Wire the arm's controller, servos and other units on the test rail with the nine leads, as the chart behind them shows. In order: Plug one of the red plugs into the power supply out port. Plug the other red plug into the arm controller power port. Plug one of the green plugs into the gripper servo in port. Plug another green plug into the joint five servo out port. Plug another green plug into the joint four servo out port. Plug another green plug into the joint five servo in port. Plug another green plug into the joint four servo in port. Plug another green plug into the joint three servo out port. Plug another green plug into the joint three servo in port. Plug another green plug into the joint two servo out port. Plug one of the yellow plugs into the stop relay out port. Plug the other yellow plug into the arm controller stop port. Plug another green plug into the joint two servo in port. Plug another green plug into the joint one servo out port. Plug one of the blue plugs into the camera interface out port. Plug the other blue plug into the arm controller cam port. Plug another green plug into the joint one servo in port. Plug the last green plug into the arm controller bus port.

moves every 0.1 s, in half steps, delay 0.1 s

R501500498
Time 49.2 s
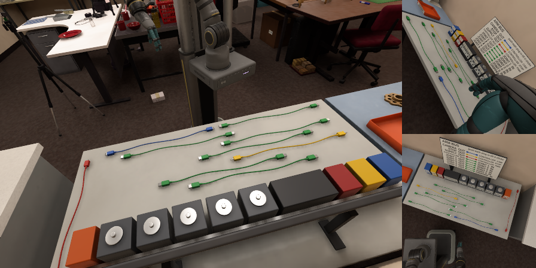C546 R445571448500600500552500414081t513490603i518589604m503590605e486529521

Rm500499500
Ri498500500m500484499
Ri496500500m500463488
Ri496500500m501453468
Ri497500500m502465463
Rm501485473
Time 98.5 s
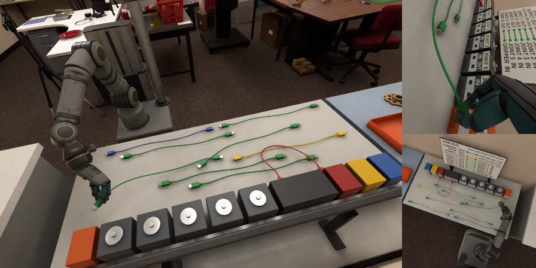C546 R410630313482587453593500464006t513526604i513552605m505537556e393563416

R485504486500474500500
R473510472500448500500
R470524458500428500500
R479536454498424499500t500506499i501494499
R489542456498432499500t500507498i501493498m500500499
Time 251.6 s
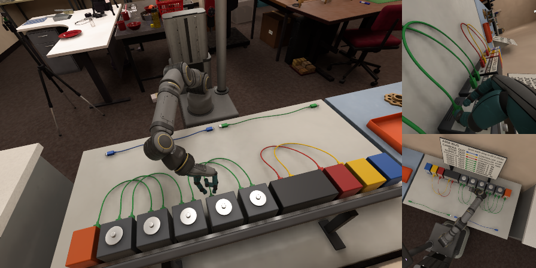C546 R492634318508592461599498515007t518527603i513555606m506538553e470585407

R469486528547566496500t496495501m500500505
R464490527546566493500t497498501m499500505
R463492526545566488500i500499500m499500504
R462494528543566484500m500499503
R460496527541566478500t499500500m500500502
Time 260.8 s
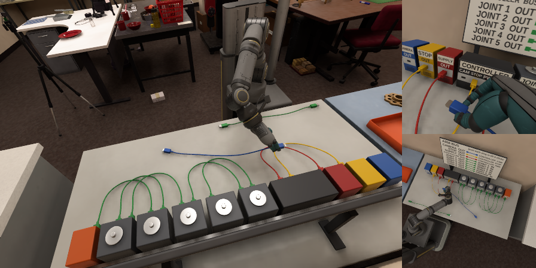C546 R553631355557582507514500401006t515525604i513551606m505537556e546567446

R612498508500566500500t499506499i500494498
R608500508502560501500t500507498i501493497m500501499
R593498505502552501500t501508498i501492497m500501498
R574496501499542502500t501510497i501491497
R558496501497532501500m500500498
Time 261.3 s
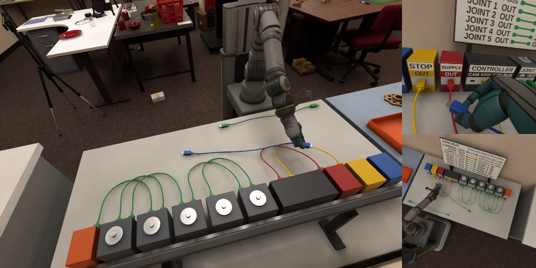C546 R577631356553582481465501406006t514525604i513550605m505538555e557561461

R548496499497524498500t500507498i501494498
R545496499499522497500t500503499i501496499
R542498500499522497500m500500501
R542498500500524500500m500500502
R557498499500532500500i500496499
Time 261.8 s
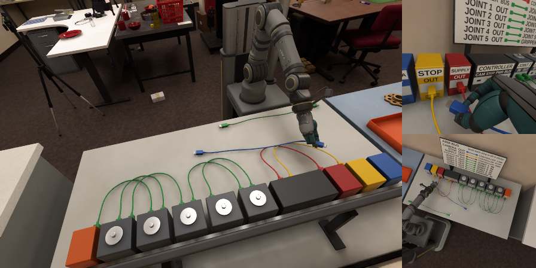C546 R587631356550582471449501414007t514525604i513551605m506537554e560560463

R577496498499544502500e544508485
R596494496497554501500e565514474
R613498492496564500500t500505499i501495498
R619508486496568500500t500506499i501494498
R610526478498572499500t500507498i501493498m500500499
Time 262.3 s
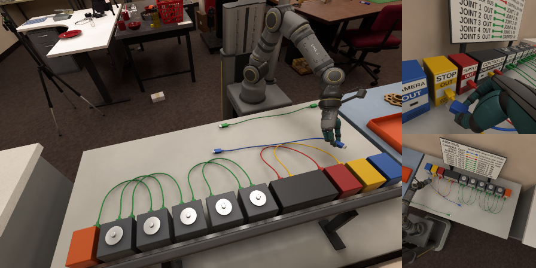C546 R602630356538582458426500433007t514525604i513551605m506537555e570562459

R588540472500570500500t500508498i501492498
R557546469500560500500t500509497i501491497m500500498
R530542469500546500500t501510498i502490497
R513526475498528499500
R504512482
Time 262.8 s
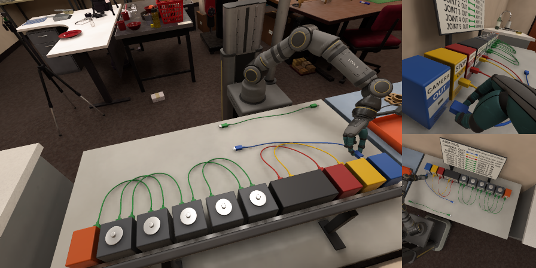C546 R619638349514582444403500476006t514526604i513551605m506537553e592577445

hold
Rt500507498i500492498
Rt500503499i500496499
Rm500500501
R498498499m500500502
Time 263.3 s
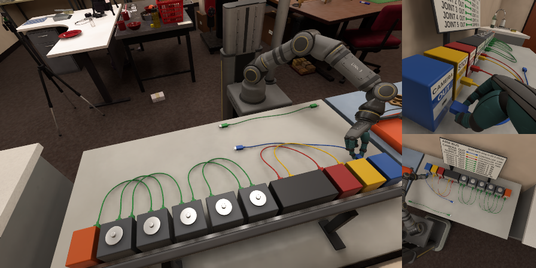C546 R620639347512581443402500479006t514525605i513551605m506537553e595581443

hold
R498498496506500501500m500500502
R495498492513500506500
R497498489515500507500
R497498489
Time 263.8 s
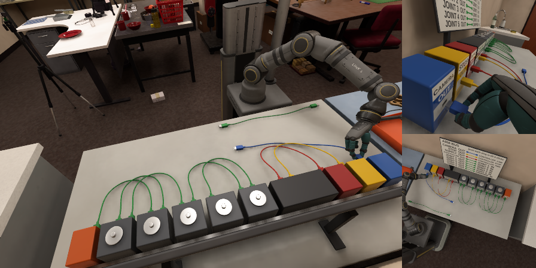C546 R619639347510584446402499479007t513525604i513551605m506537556e595582442

R499498490
R501498491
R501498491
R501500491
Rt501505499
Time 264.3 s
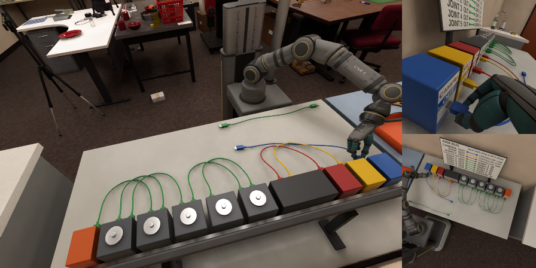C546 R619639345509585449402498479007t513525604i513551605m506537556e595584439

Ri501494498
Rt502504499i500495499
Rt502505498i501495498
Rt502507498i501494498m500500499
Rt502508498i501492497m500500498
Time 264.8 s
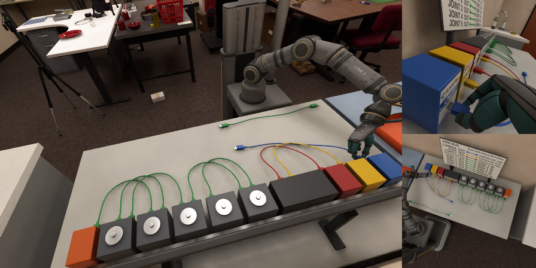C546 R620639344509585449402498479006t513525604i513551605m506537556e595585438

Rt502511497i501489496
Rt504521492i504480491
Rt505532485i507470483
R500500496501502498500t505533483i507469481
R502500492501504498500t505533483i507469481
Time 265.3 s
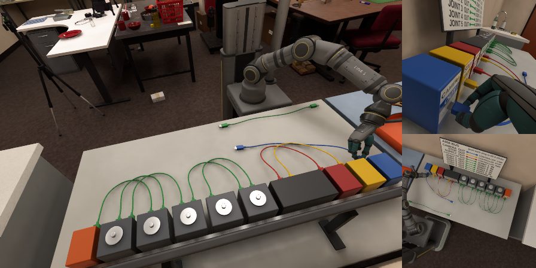C546 R620639344509585449402498479004t513527604i513550605m506537554e595585438

R504500490501506498500m500501499
R506500487501506498500i507468481
R506500487501506498500
R507502485501506498500
R509504485
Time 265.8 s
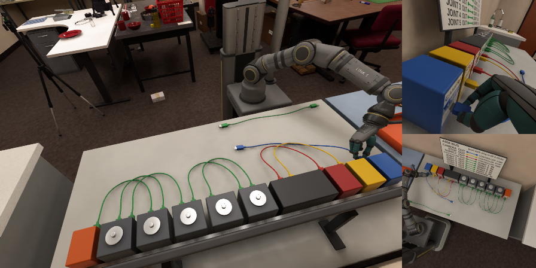C546 R620639343508586449401499483004t511528603i513551605m506538553e596588436

R510504483498502499500
R510504480
R508504479498500499500
R507502485
Rt506531484
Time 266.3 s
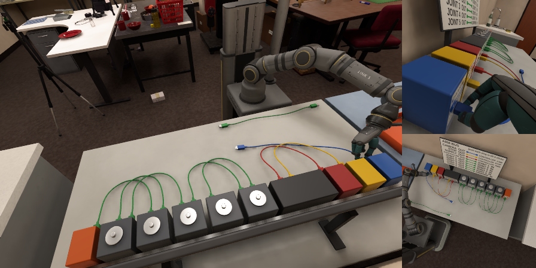C546 R621639342507586449401499486003t510529603i513551605m506538553e597592434

hold
hold
hold
R500500496t505518493i504479491
R497496501500498500500t500502500i500498500
R493482515504492500500t500499500i500501500
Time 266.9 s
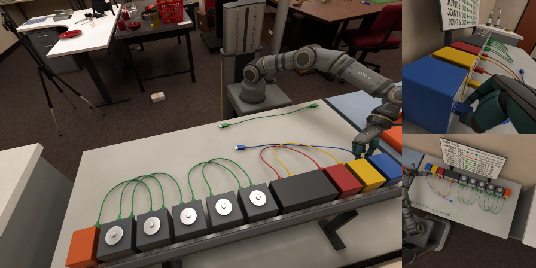C546 R621639342507586449401500486004t508529603i513552605m506538553e597592434

R493468531511484502500t500499500i500501500
R492460551524466507500t500499499i500501499
R495462565535450512500t500498500i500502500
R499472570543438517500t502493501i500505500m500498503
R502480574546432521500t503494501m500499503
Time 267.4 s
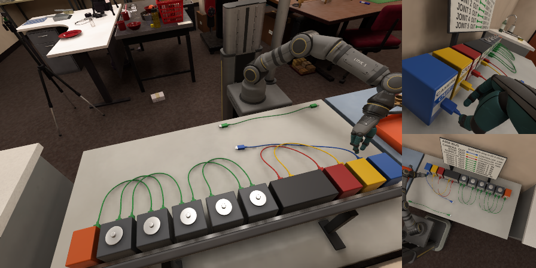C546 R620633350512592463406499466008t508526603i513555605m506538553e593581440

R505488576544432524500t503495501m500499506
R509492578541432530500t503498501m499500505
R511496577537432535500m499500505
R513498578535432538500m500500502
R513500578532432540500m500500502
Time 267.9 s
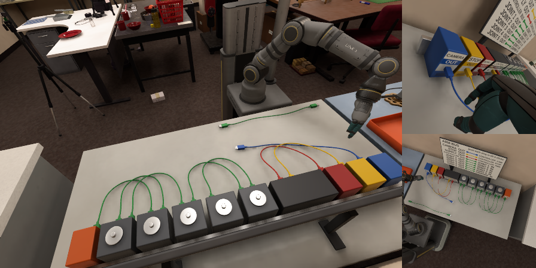C546 R622631368501600497435498424015t512520604i513559606m505536561e585571448

R514500581528432543500
R513500583521432546500
R514500584517432548500
R515502582512432550500
R512502576507436546500
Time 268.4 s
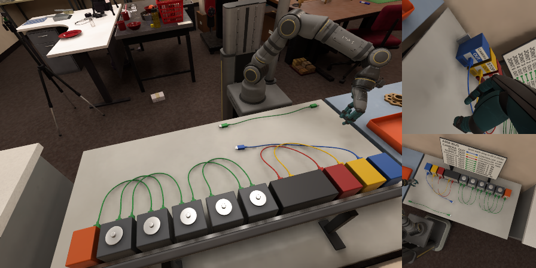C546 R624631385467594506480499402015t513520605i513559606m505536562e582567455

R508502552503454533500
R502500527
R500500507501492506500
hold
hold
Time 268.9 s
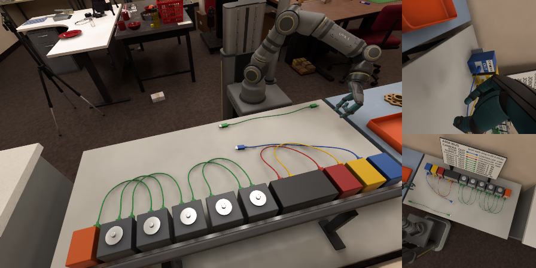C546 R625631394450587497506499400015t513520605i513559606m505536562e580565460

hold
hold
hold
R499500497
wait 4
B500495500
B500486500
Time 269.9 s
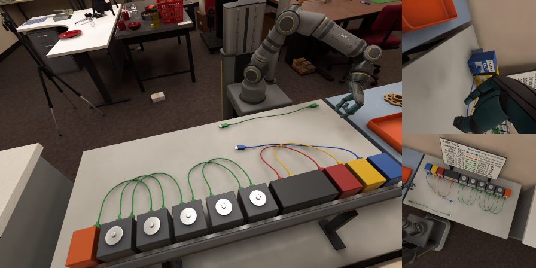C546 R625631393450587497505499400015t513520605i513559606m505536562e580565460

B501476500
B501466501
B501457501
B500449501
B501443501
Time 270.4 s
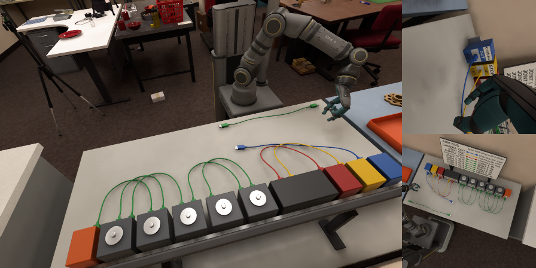C546 R609631390450587497505499400015t513520605i513559606m505536562e567565457

B501437501
B501433501
B501430502
B501428502
B501428501
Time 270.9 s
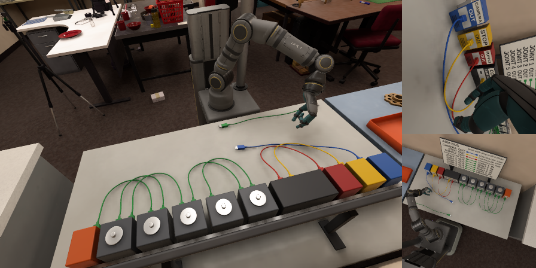C546 R576631382450587496506499400015t513520605i513559606m505536562e535565449

B501431501
B501434501
B501439501
B501445501
B501452501
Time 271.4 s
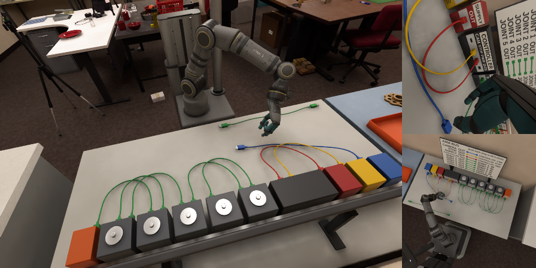C546 R543631375450587496506499400015t513520605i513559606m505536562e501565441

B501460501
B501470501
B500480501
B500490500
hold
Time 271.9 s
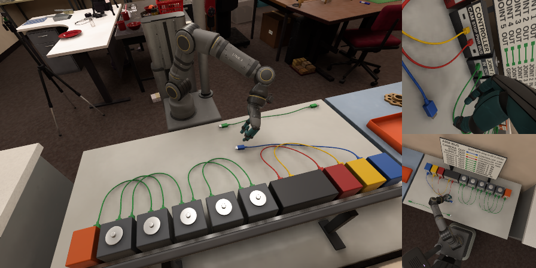C546 R527631371450587496507499400015t513520605i513559606m505536562e482565437

hold
hold
hold
R500524500
R502550501500502500500
R503574502
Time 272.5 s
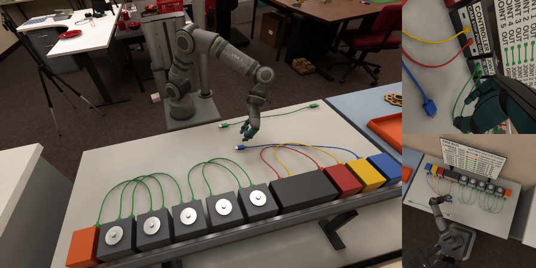C546 R527632371450587496507499400015t513520605i513559606m505536562e482565436

R505580503500504500500
R503574502
R503558502
R502534501
R500516500
